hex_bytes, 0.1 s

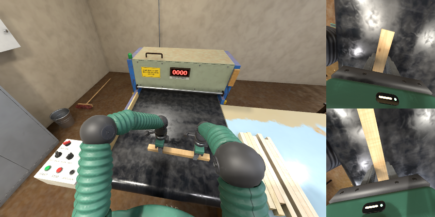R 201 714 353, 0 100 -1, 18 1 98, 36. L -14 714 394, -1 100 -1, 18 1 98, 36. Base. Head 12 42. Camera 922, 0 67 74, 100 0 0

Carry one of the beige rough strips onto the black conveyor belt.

7FD8F08637F08047DEFFF8078C687180B8047DFC47800800800800800
